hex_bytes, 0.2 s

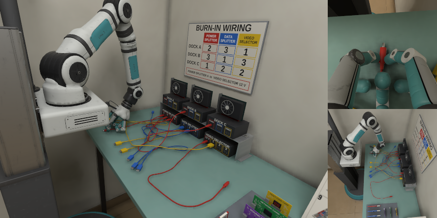R -267 500 928, -49 82 -30, 26 47 84, 29, tips 0 -20 147, 18 -5 143, 16 22 108, 13 -17 93, -26 -8 108. Base. Camera 1305, 2 36 93, 100 -6 0

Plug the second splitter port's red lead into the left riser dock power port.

7F87F87FF7E87FD817EFE80088B79D7908217B9800800800800800800800800800800800800
